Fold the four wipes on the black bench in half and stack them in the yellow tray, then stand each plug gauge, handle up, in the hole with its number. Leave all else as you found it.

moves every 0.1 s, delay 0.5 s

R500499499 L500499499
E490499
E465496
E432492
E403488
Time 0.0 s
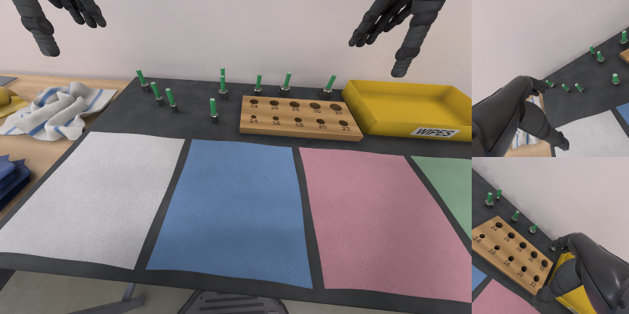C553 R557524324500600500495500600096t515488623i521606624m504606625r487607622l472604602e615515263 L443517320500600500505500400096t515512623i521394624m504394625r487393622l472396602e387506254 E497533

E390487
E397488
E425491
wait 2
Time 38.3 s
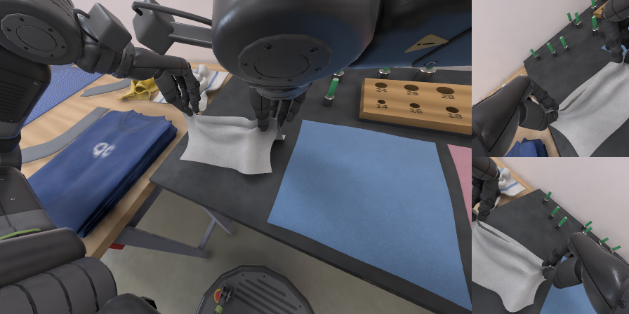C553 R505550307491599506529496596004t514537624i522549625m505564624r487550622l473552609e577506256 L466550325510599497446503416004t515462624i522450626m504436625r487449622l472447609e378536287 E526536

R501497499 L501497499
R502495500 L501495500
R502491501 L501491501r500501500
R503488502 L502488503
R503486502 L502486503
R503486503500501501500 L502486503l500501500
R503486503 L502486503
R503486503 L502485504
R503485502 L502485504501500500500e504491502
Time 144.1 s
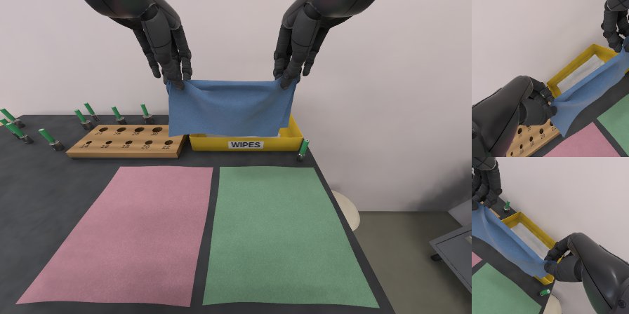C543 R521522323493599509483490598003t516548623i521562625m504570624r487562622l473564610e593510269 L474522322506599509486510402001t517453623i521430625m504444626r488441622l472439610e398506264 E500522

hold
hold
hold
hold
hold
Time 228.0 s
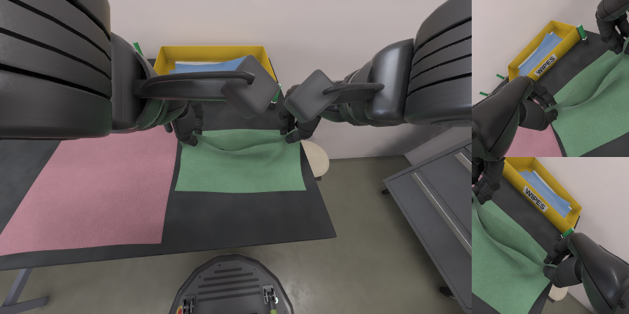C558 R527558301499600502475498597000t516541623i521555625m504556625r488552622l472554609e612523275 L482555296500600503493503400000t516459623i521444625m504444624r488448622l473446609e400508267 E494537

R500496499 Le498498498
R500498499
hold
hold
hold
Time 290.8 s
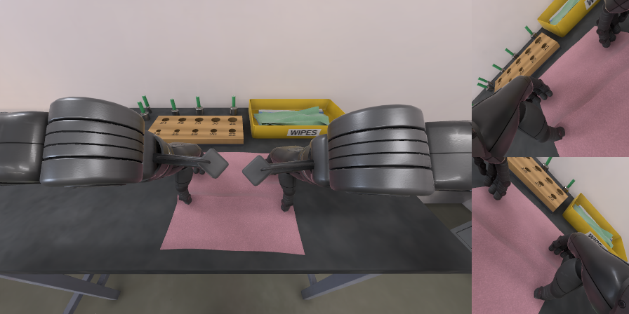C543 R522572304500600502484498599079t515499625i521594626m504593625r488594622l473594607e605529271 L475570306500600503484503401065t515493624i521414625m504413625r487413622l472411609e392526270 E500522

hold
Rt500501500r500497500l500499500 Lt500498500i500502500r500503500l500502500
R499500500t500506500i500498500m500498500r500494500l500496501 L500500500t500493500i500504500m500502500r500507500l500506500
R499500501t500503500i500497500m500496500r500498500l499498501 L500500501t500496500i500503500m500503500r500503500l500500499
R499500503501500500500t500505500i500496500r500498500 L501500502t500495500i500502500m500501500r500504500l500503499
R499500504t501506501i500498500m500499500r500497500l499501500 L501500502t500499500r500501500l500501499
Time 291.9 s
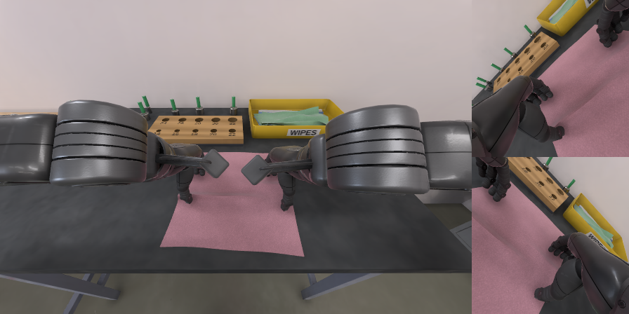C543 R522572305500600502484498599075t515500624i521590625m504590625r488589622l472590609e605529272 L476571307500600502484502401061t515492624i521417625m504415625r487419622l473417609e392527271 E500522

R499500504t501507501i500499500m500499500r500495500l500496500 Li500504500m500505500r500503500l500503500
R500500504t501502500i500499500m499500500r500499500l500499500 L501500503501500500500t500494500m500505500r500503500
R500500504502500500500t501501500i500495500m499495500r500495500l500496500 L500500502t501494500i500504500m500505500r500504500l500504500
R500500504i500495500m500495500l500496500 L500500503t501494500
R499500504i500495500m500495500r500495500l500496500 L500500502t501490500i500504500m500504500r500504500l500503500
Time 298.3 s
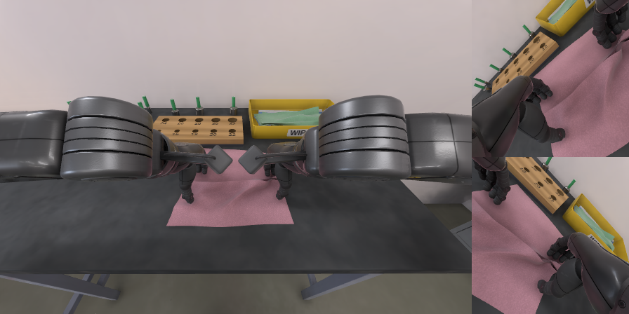C543 R522572307500600501484499599051t515514624i521579626m504580625r487580622l472582609e604530273 L476572307500600501484501401069t515496624i521413625m504411625r487413622l473411609e393527271 E500522

L499499496t500499501i500496500m500492500r500496500l499494498
L499499496i500496500m500492500r500496500l500496498
L500499496i500497500m499493499r500496500l500497499
L500499496t499502500i500496500m500498500r500496500l500496498
L500500496m500502500l500496498
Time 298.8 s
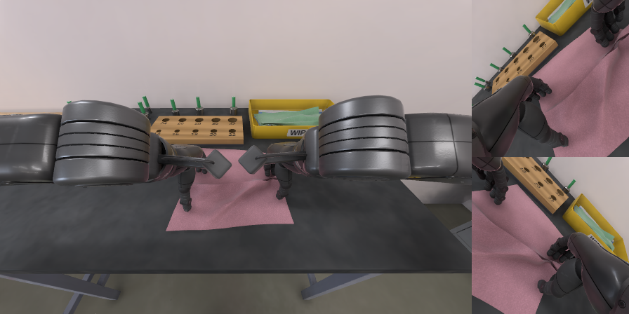C543 R522572307500600501484499599051t515514624i521579626m504580625r487580622l472582609e604530273 L476572306500600501484501401090t515508623i521404625m504401625r487404622l472405607e393527271 E500522

L499500496t500506499i500497500r500497500l500497498
L499500496t500506498i500498499m500501500r500496500l500497499
L499499496t500506498
L500499497t500502500m500500501
Lt500499500i500496499
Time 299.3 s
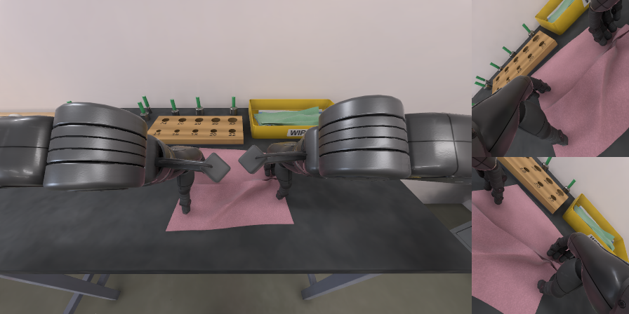C543 R522572307500600501484499599051t515514624i521579626m504580625r487580622l472582609e604530273 L476572304500600501484501401096t515507625i521398625m504393625r487398622l472399604e392526271 E500522

hold
Ll500501501
hold
R500499499 L500498499t500500501i500499500m500501500r501501500l500500501
R500497499 L500496499
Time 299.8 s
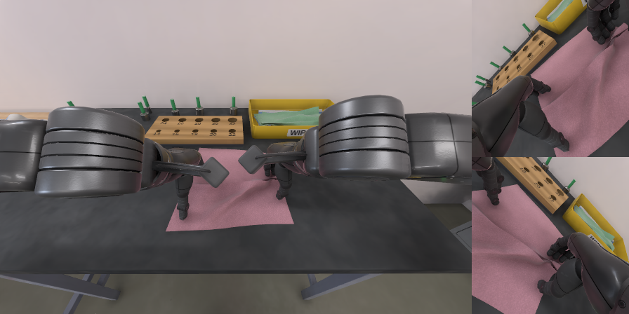C543 R522572307500600501484499599051t515514624i521579626m504580625r487580622l472582609e604530273 L475572303500600501484501401096t515513623i521399626m504394625r487393622l472396602e392526270 E500522

R500496499500500500500 L500495500t500496501i500503501m500505500r500504500l500501501
R499497500499500500500 L500495502m500504500
R499498502t500502500i500499500r500496500l500496500 L500497503t500496501i500506501m500504500r500505500l500503502
R499499503499500500500t500506500i500496500m500499500r500494500l500494500 L500498503t500496501i500501500m500501500r500504500
R499499503t500502500i500497500m500498500r500498500l500497500 L500499503t500491502i500502501m500501500r500505500l500504502
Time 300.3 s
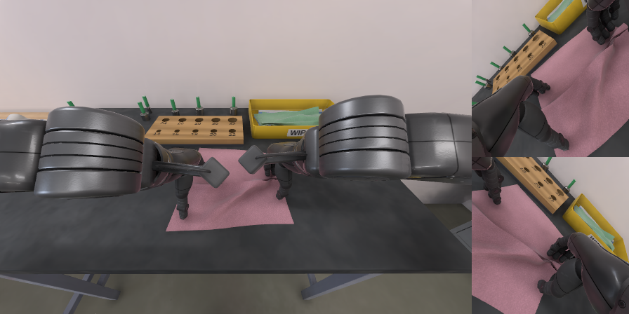C543 R522572307500600501484499599051t515514624i521579626m504580625r487580622l472582609e604530273 L475572303500600501484501401096t515512623i521395625m504394625r488394622l472397603e392526270 E500522

R499499502t499504500i500496500m500495500r500498500l500499500 L501499503t500495500i500503500m500505500r500504500
R499499502t499504500i500495500r500496500l500497500 L501499504r500505500l500504502
R500499503m500495500 L501499504t500499499i500502499m500505500r500505500
R500499503t500504500i500495500m500495500r500495500l500495500 L501499504t500497499i500506499m500505500r500505500l500505502
R500499503t500504500m500495500 L501499503t500495500i500503500m500505500r500505500e502499501
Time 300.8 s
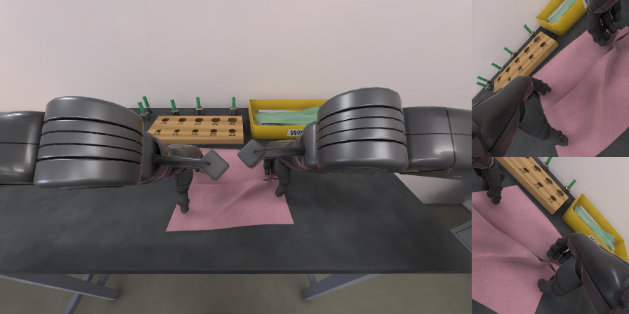C543 R521571308500600499484501599047t516517624i521577626m504580625r487576622l472577609e604530273 L475570304500600501484501401091t515506625i521400626m504399625r488401622l472401605e392526270 E500522

R499500502t500501500m499500500 L501499503t500495500i500505500m500505500r500505500l500505501e501497500
R499501500501500500500t501506499i500496499m500499500e500499500 L500499503t500494500i500505500m500505500r500505500l500504501
R500502499502500500500t500502500i500500499m500498500 L500500504t500495500i500510500m500505500r500505500l500505500
R500501499t500503500i500498500m500499500 L501499504t500495500i500505500m500505500r500505500l500504500
R500502499t500499500i500502500m500499500 L501500502t500495500i500505500m500505500r500504500
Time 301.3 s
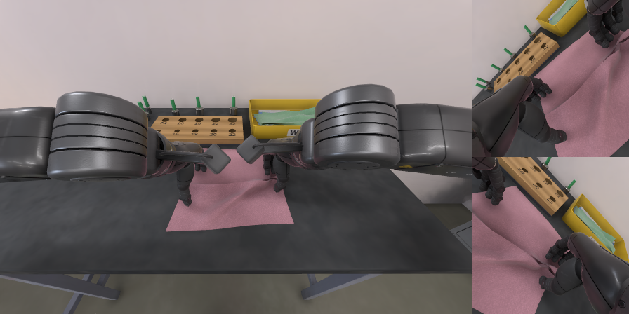C543 R521571310500600499484501599034t515522625i521570626m504572625r487571622l472573609e603530273 L476570307500600501484501401077t515499624i521407625m504407625r488408622l472408608e393526271 E500522

R500501499m500499500 L500502501t500496500m500505500
Rt500496500i500504500m500501500r500502500l500502500 L500503500t500496500i500503500m500501500
R500501498t500495500m500502500 L500503500t500499500i500501500m500502500
R501501497t500492500i500504500m500504500r500504500l500504500 L500502499t500496500i500502500
Rt500492501 Lt500500501i501500500
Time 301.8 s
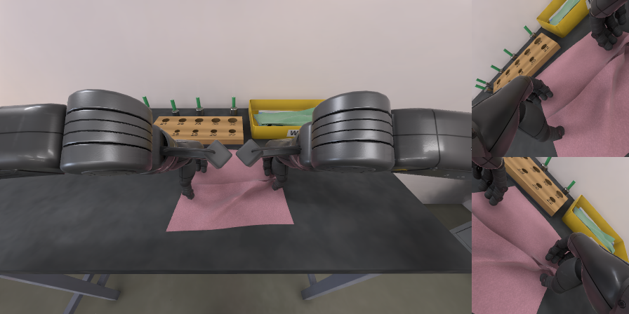C543 R521572311500600501484499599028t515526624i521568625m504570625r487570622l472572609e603530273 L476571309500600501484501401059t515490624i521416625m504415625r488417622l472416609e394526271 E500522

R501500497t500489501i500504500m500504500r500504500l500504500 Lt500502500i500498500m500499500r500499500l500499500
R500500497t500489501m500503500 L500501498
R501501496t500487501i500505500m500505500r500504500l501504500 L500501497t500505500i500497500m500497500r500497500l500497500
Rt500488500 L499501496r500498500
R501501496t500487500i500505500m500505500r500505500l500504500 L499501496t500507500i500497500m500496500r500497500
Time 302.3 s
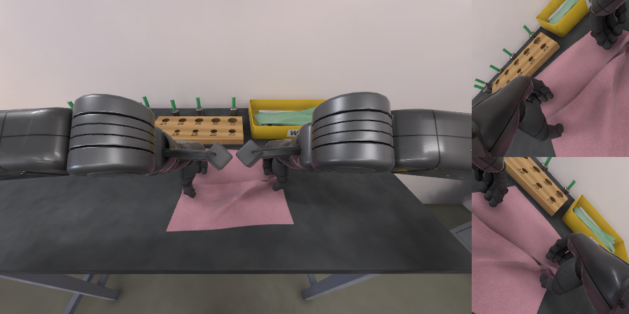C543 R521572310500600501484499599034t515523623i521572625m504572625r487573622l472575609e603530273 L476572309500600501484501401054t515488624i521419625m504418625r488418622l472416609e393526271 E500522

R501501496t500487500i500503500m500503500l500503500 L499501495t500508500m500496500l500499500
Rt500487500i500504500m500504500r500505500l500503500 Lt500511500i500497500m500496500r500497500l500498500
R501501496l500503500 L500501495t500511500m500498500l500498500
Rt499489499i500504500m500504500r500504500l500504500 L500501495t501512499i500497500m500498500r500497500l501499500
R501501496 L500501495t501511499l500498499
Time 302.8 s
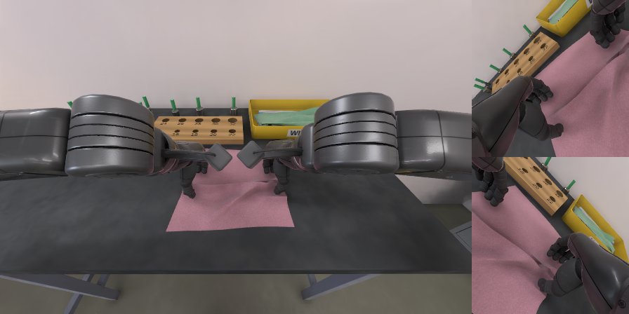C543 R521572310500600501484499599048t515515624i521578625m504578625r487578622l473580609e604530273 L476572309500600501484501401056t515487624i521416625m504416625r488415622l472413609e393526271 E500522

R501500496t499490499i500505500m500505500r500504500l501502500 L499501495t501511499i500497500m500497500r500497500l500497499
Ri500503500 L499500496t501507499
R501500497t500498500i500504500m500506500r500505500l500505499 L500500496t500503500i500497500m500498501r500497500l500496498
Rt501504501i500503500m500506500 L500500497t500500501m500498501
R501500498t501504501i500505500m500509500r500505500l499505499 L500500496t499497501i500497500m500497501r500497500l500497499
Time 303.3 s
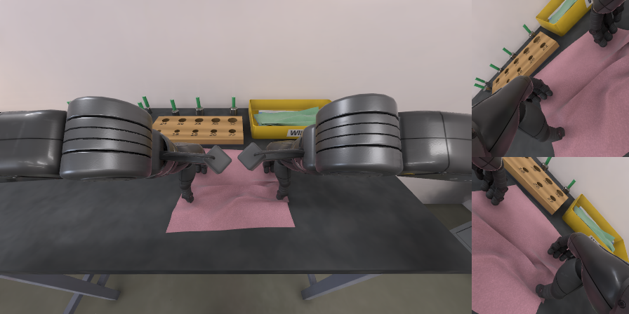C543 R521572309500600501484499599065t515504624i521584625m504584625r487585622l472586609e604530273 L476572307500600501484501401069t515496624i521412626m504411625r488411622l472410609e393526271 E500522

R500500498l500503499 Lt500496501m500498500
R500500498t500500501i500504500m500507500r500504500l500504499 L500501496t500498500i500497500m500497500r500497500l499495498
R500500497m500504500
Rt501497500i500504500r500504499l500504498 L499501496t499501500i500497500m500496500r500497500l500497499
R501501497t501496500m500499500 Lt499502500
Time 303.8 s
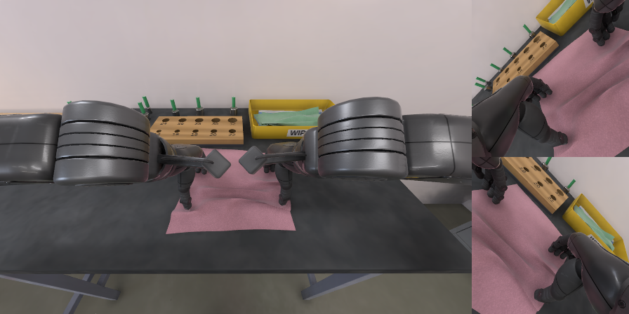C543 R522572308500600501484499599077t515498624i521590625m504591625r487591622l473592608e604530273 L476572306500600502484502401082t515504624i521408626m504406626r487407622l473409609e393526271 E500522

R501501497t501492499i500504500m500501500r500504500l500503498 L499501496t499505500i500497500m500495500r500497500l500496498
R501501496t501491499i500503500r500503500l500502499 L499501496t499507500
R501501496t500488497i500503500m500504500r500504500l500502499 L499501496t500508499i500498500m500495500r500497500l500497499
R501501496t500490497i500503500 L500501496t500507499
Rt500489496i500504499m500505500r500505500l500502499 L500501496t500509498i500498500r500497500l500498499
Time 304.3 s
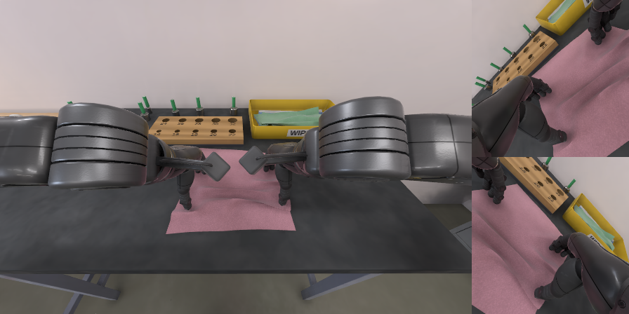C543 R522572307500600501484499599082t515500625i521597625m504598625r487597621l472598606e604530272 L476572305500600502484502401082t515500625i521403626m504402625r487403622l472403606e392526270 E500522

R500501497l500502499 L500501496t500509498
Rt500498500i500502500m500504501 L499501496t501509497
Rt499504502l500501499 Lt501509498
R500500499m500504500 Lt501508498
Rt500504501m500504500l500500501
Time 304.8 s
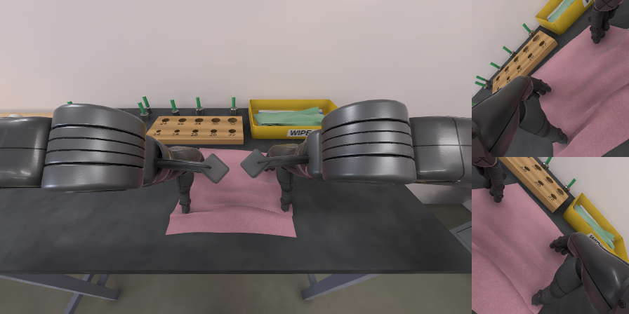C543 R522572306500600501484499599096t516489623i521602625m504602625r487602621l472600604e605530272 L476572304500600501484501401090t514504625i521400626m504398625r487399622l472401605e392526270 E500522

Rt500503501 Lt500502499i500501500m501500500r500502500l500501501
Rt500503501 Lt500491503i500504501m500502500r500506500l500504502
Rt500503501l500501500 Lt500482504i499508501m500507500l500505502
Rt500504501 Lt500482504i499509501r500506500l500505502
Rl500501499 Lt500491502i500505500
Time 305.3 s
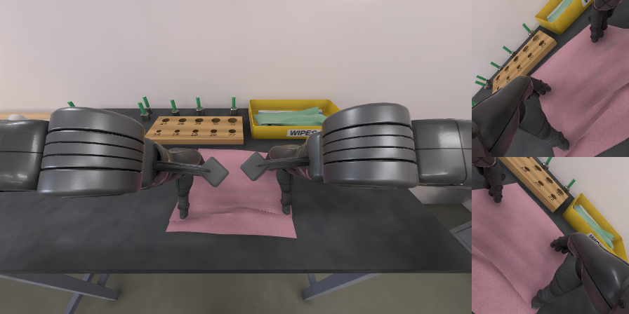C543 R522572306500600502484499599096t515487623i521604625m504604626r487605622l472602603e605530272 L475572304500600501484501401096t515513623i521399626m504398625r487398622l472399604e392526270 E500522

R500501500m500502499 Lt500495501r500504500l500502501
Lt500498500i500499499l500502501
Rt500504501i500498500m500499499r500498500l500500501 Lt500499500
R500497500t500505502i500498501 L500498500t501500500i500497500m500499500r500498500l500499500
R500494499t500507502i500496500m500497500r500498500 L500495499t500501500i500496500m500498500r500495500l500497499
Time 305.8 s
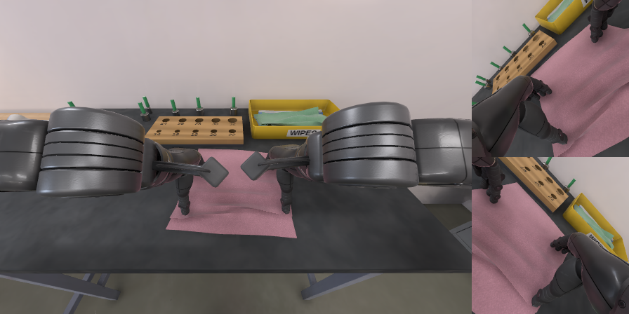C543 R522572306500600501484499599096t515489623i521604625m504606626r487605622l472603603e605530272 L475572303500600501484501401083t515503625i520407627m504403625r487405622l472405606e392526270 E500522

R500493499i500497501m500498501r500495500l500497502 L502494499t500502499i500495499m500497500r500493500l500495498
Rt500509502i500495501m500497501r500494500l500495503 L503495499t500500499i500499499m500500501r500497500l500498499
Rt500500499i500498500r500499500l500502499 L503497500t500499500i500501500m500502500r500503500l500502501
Rt500501499i500497500m500495500r500496500l500499500 L502498501t500493501i500505501m500505500r500507500l500505502
R500499499i500498500l500496502 L501499502t500496500i500503500m500503500r500502500l500501500
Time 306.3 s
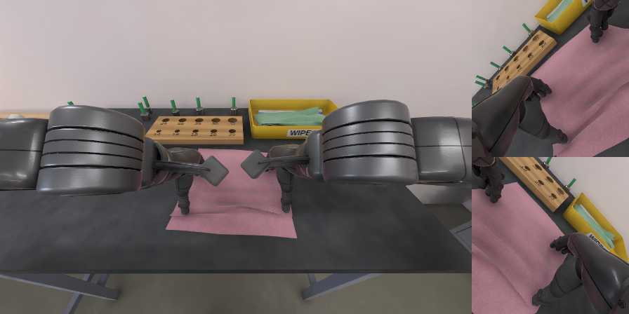C543 R522572306500600501484499599096t515492624i521603625m504605625r487604622l472602603e605530272 L475572303500600501484501401085t515504625i521405626m504404625r487407622l472405607e392526270 E500522

R500499498t500503500i500497500m500495500r500495500l500495502 L500499503t500496500i500503500m500499500r500502500l500501501
Rt500504500i500497500m500495500r500496500l500495502 L500499503t500502499i501500500m500501500
Rt500504500i500497500m500495500r500495500 L500499502t500497500i500504500m500505500r500503500l500503501
R500499498t500504500i500497500m500495500r500496500l500498501 L500499502m500505500r500503500
Rt500504500m500495500r500495500l500498501 L500500502t500496500i500504500m500505500r500504500l500504501
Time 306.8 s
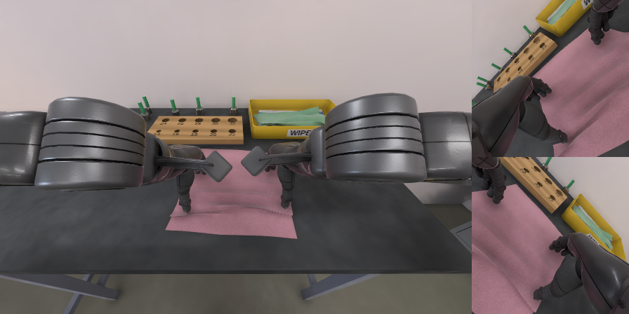C543 R522571306500600501484499599085t515498625i521596626m504599625r487596621l472599605e605529272 L476570304500600501484501401079t515500625i521406626m504406625r487407622l472406607e393525271 E500522

Rt500504500i500497500m500495500 L500499503t500497500i500504500m500504500r500504500
Rt500504500m500495500r500495500l500497500 L500499503t500497500i500505500m500505500r500505500l500504501
R499499498t500504500i500497500m500495500l500497500 L499499503t500497500i500504500m500504500
Rt500504500i500495500m500495500r500495500l500496500 L499499502t500497500i500505500m500505500r500504500l501505500
Rt500504500i500492500m500495500 L499499502t500497500m500504500r500503500
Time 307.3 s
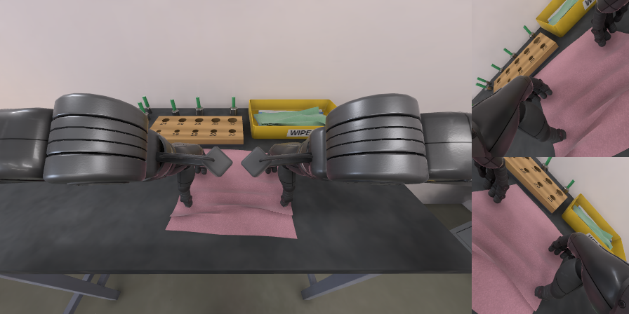C543 R522571305500600501484499599074t515503625i521592626m504592625r487590621l473590609e605529272 L476570305500600501484501401072t515497625i521410625m504410625r487410622l472409608e393525271 E500522

R500499498t500504500i500496500m500495500r500496500l500496500 L500499502t500497500i500505500m500505500r500505500l500504500
Rt500504500i500497500m500496500r500497500 L500499502t500496500m500504500l500503500
Rt500504500i500496500m500497500 L500499502t500496500
R500500499i500498500m500499500 L500500502t500496500
R500502499t500510499i500495499m500497499 L500502500t500499500i500501500
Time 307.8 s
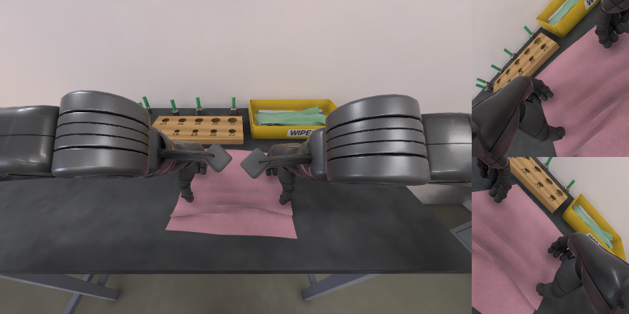C543 R522571305500600501484499599061t515509625i521586626m504584625r487583621l473585609e605529272 L476570307500600501484501401061t515493625i521417625m504417625r487416622l473415609e393526271 E500522

R500503499t500501500i500499500m500499500 L500503499t500494499i500504499m500502499
R500503499 L500503499t500499500i500501500m499500500
R500502499i500501500m500501500 L500502499t500499500i500499500m500499500
L500502499m500499500
hold
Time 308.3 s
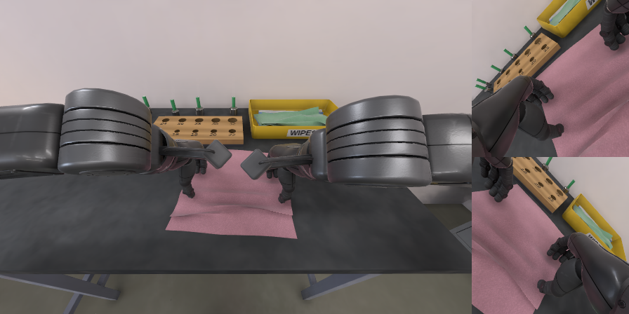C543 R522571305500600501484499599050t515514625i521580626m504579625r487580621l473582609e605529272 L476570308500600501484501401051t515488625i521421626m504421625r488420622l473419609e393526271 E500522

Rt500498500
Rt500501500i500499500r500495500l500496500 Lt500499500i500501500r500504500l500504500
Rt500506499i500497500m500499500r500494500l500494500 Lt500492499i500504500m500502500r500506500l500506500
Rt500501500i500499500m500500501r500497500l500497500 Lt500499500i500501500m500500501r500503500l500502500
Rt500506500i500497500m500498500r500497500l500497500 Lt500491499i500504500m500502500r500503500l500503500
Rt501511498i500495499m500497499 Lt501485498i500506499m500504499r500503500
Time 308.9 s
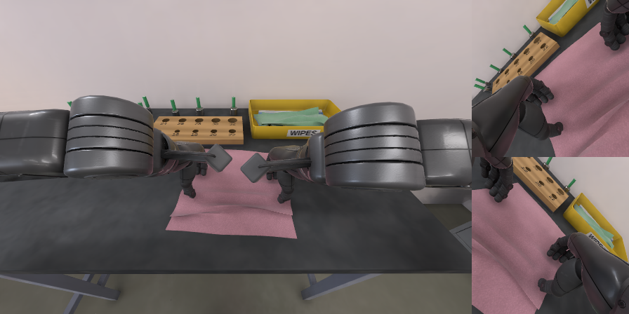C543 R522572305500600501484499599047t515516624i521579625m504579625r487580621l473582609e605530272 L476572309500600501484501401049t515485624i521421625m504421625r488420622l473419609e393527272 E500522

Ri500495499m500496499r500497500l500497500 Li500506499l500503500
Rt500508499r500497500l500497500 Lt500492499m500504500r500504500l500503500
Rt500501500i500499500r500497500l500497500 Lt500499500i500502500r500504500l500504500
Rm500498500 Lt500502500m500503500
Rt500500501r500498500l500498500 Lt500505501i500499501m500502500r500499500l500499500
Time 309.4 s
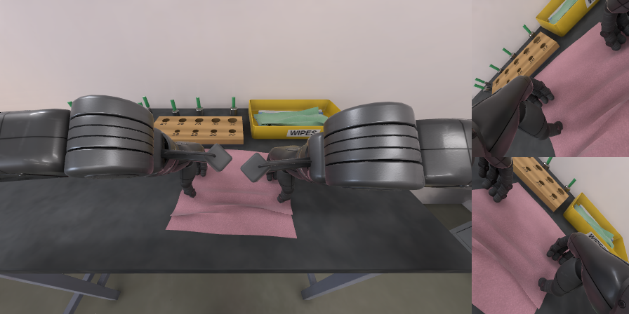C543 R522572305500600501484499599044t515518624i521576625m504577625r487574622l473576609e605530272 L476572309500600501484501401043t515482624i521425625m504422625r488426622l473424609e393527272 E500522

Rt500504500i500497500m500498500 Lt499505502i500498501m500500501
Rt500510498i500494499m500497500 Lt500500501i500500501m500501500r500501500l500501500
Rt501510498i500494500m500496500r500498500l500498500 Lt500494499i500503499m500502499
Rt500505499r500497500l500497500 Lt500495499m500503499r500503500l500503500
Rm500498500r500497500l500496500 Ll500502500
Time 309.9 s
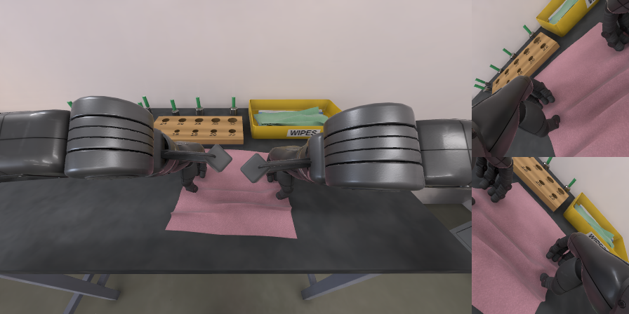C543 R522572305500600501484499599032t516526623i521572625m504574624r487570621l473572609e605530272 L476572309500600502484502401029t516472623i521430625m504425625r488431622l473429609e393527272 E500522

Rt500498501m500498500r500497500 Lt500492498i500504499m500503500
Rt500499501i500499500m500498500r500497500l500497500 Lt501487496i500506499m500504499
Rt500504499i500496499m500497500 Lt501486496i500507499r500501500l500501500
Rt500508498i500495499m500496500r500498500l500498500 Lt501490497i500506499m500504499r500502500l500502500
Rt501512496i500493498m500495499 Li500504499m500504500r500503500l500503500
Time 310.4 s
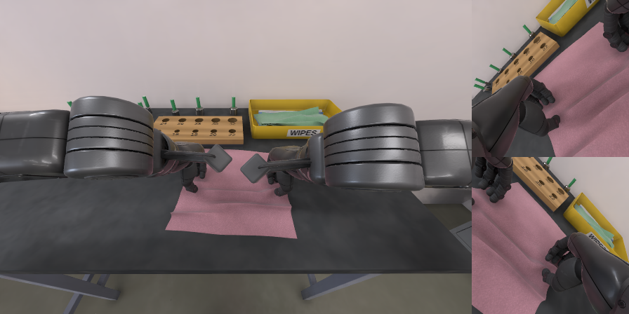C543 R522572305500600501484499599018t516535622i521566625m504569624r487567621l473569609e605530272 L476572308500600501484501401026t515471623i521432624m504427624r488432622l472430609e393527272 E500522

Rt501510497i500494499m500496499r500498500l500498500 Lt500497499i500504499
Rt500505499r500498500l500498500 Lt500497500m500503500r500502500l500503500
Rt500500501i500498500r500497500l500497500 Li500503500r500502500
Rt499497501i500499500m500499500l500497500 Lm500502500r500502500l500502500
Rt499495502i500500501m500500501r500498500 Lt500500501r500503500l500502500
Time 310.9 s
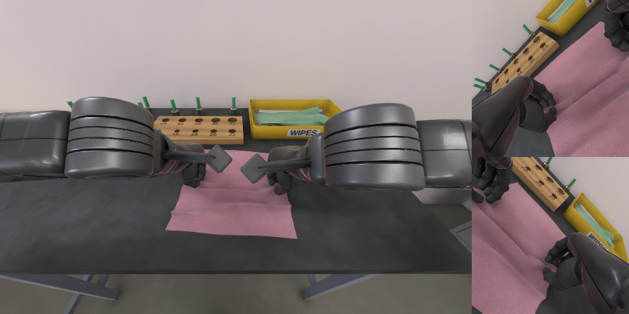C543 R522572305500600501484499599009t516539621i521562624m504565624r488563621l472565609e605530272 L476572308500600501484501401005t517456619i521440623m504432623r488434622l472432609e393527271 E500522

R500500499t499494502i500502501 Lt499502501i500501500l500502500
Rt500494502r500499500l500499500 Lt499505502i500500501m500500501r500502500l500502500
Rr500498500l500499500 Lt499506502i500499501
Rt500497502 Lt499506502m500499501r500501500l500501500
Rt500497501r500499500 Lt499511503i500495501m500500501r500495500l500495500
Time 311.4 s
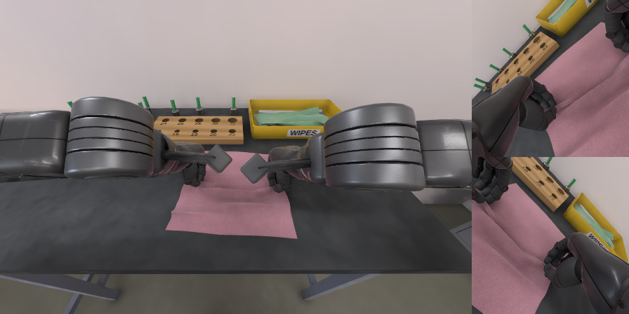C543 R522572305500600501484499599002t516543621i521559624m504562624r488559621l472561609e605530272 L476572308500600501484501401001t517455620i521441624m504436624r488438622l472436609e393527272 E500522

R500500500i500502501 Li500494501r500495500
Rl500499500 Lt500507501i500493501
Lt500506501m500499501
Lt500506501i500497501
Rt499497501 Lt500505501
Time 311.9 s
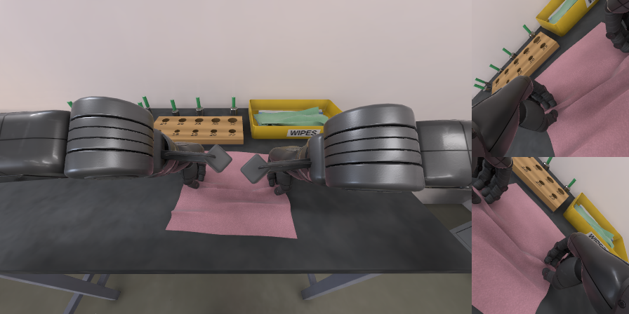C543 R522572305500600501484499599009t516537623i521560625m504562625r488557621l472560609e605530272 L476572308500600501484501401008t515462623i521441624m504436624r488440622l472438609e393527272 E500522

Lt500505501
hold
R500500499l500501500 L500500499
R500499499t500496501m500500501r500502500l500503500 L500498499t500504501i501499501
R500498499t500494501i500504501m500502501r500507500l500507500 L500497499t500507500i501497500m500496500r500498500l500498500
R500497499t500493501i500504500m500503500r500508500l500507500 Lt500506500
R500497499t499492501i500506500m500505500r500507500l500507500 L500497499t500503500i500496500m500496500r500496500l500496500
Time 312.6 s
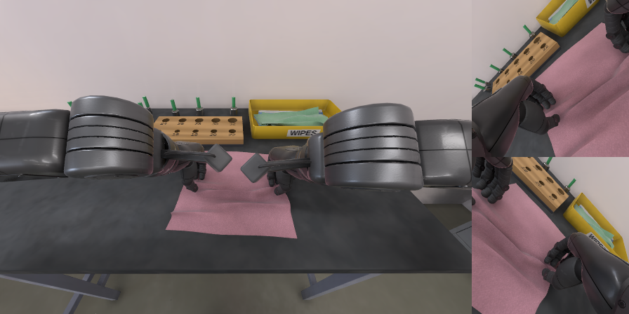C543 R522572305500600501484499599010t515536623i521560625m504562625r488557621l472559609e605530272 L476572309500600501484501401019t515470624i521435626m504437625r488435622l472433609e393527272 E500522

Rt499494500r500505500l500505500 Lt500500499i499498500
Rt500497500 Lt500499500m500499500
hold
R500499500t500498500i500502500m500503500r500503500l500503500 L500499500t500502501i500498500m500497500r500497500l500497500
Rr500502500 Lt500502500
Rt500498500 Lm500498500
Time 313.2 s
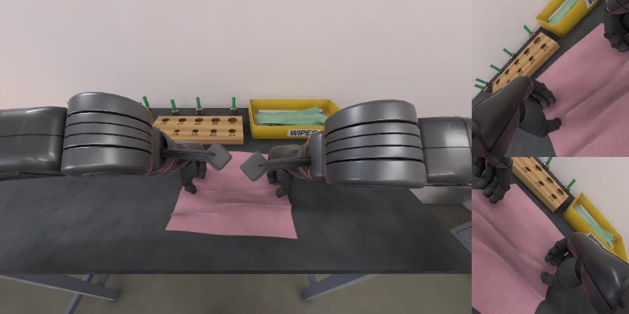C543 R522571305500600501484499599024t515527624i521567625m504567625r487567621l472569609e605529272 L476571308500600501484501401030t515476624i521431626m504432626r488432622l472429609e393527271 E500522

hold
Rt500497500i500503500m500502500r500503500l500502500 Lt500503500i500498500m500498500r500498500l500498500
hold
Rr500502500 Lt500502500
hold
Rt500497500i500502500m500503500r500502500l500503500 Lt500502500i500497500m500497500r500497500l501497500
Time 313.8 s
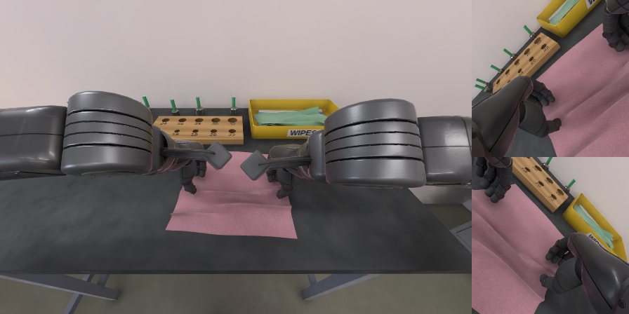C543 R522571305500600501484499599030t515524624i521569625m504570625r487570622l472572609e605529272 L476571309500600501484501401034t515478624i521429626m504429626r488428622l472426609e393527271 E500522

hold
Ri500502500r500502500 Ll500498500
hold
Rt501497500i500503500m500502500r500503500l501503500 Lt500503500i500497500m500498500r500497500l500497500
hold
Rt500498500m500502500l500502500
hold
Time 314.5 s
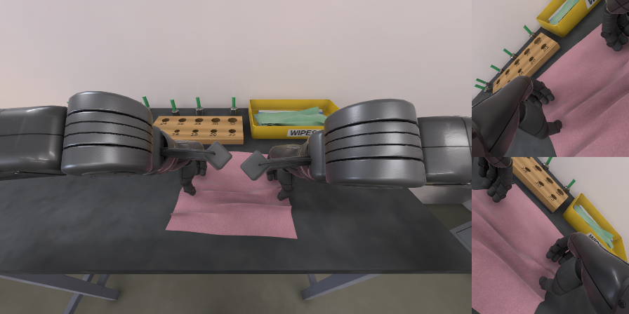C543 R522571305500600501484499599040t514520624i521574625m504575625r487575622l472577609e605529272 L476571309500600501484501401042t515482624i521424626m504424626r487424622l473422609e393527271 E500522

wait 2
L500499500
R500501500499500500500 L500501500499500501500
R500502500 L500502500498500501500
L500502499
R500501499 L500501499499500500500
Lm500499500
R500501498t500503500i500499500m500499500r500496500l500496500 Lt501497500i500502500m500501500r500505500l500505500
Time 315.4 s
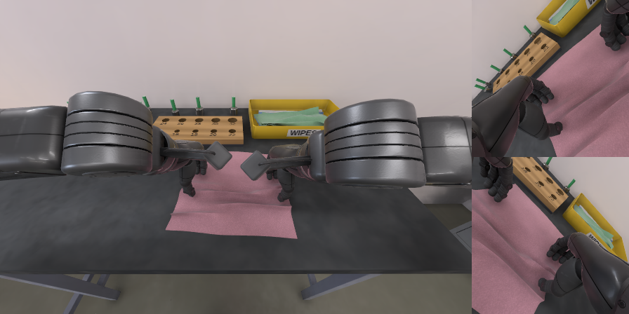C543 R522571305500600501484499599045t515517624i521577625m504577625r487577622l472579609e605529272 L476571309500600501484501401047t514484624i521422626m504422626r487421622l473419609e393527271 E500522

Rt501509499i500496499m500498499r500494500l500494500 L500501498t501492499i500505499m500503499r500507500l500507500
R500501497t501515498i500493499m500496499 L500501497t501488498i500507499m500504499
R500501496t501518497i500491499m500495499 L500501495t501484497i500510498m500505499r500504500l500503500
R500501496500500500500t501517497i500493499m500496500r500498500l500498500 L500500495t501487497i500510498m500505499r500503500l500502500
R500500496t501511498i500492499m500495500r500496500l500496500 L500500495t501490498i500510499m500505500r500503500l500503500
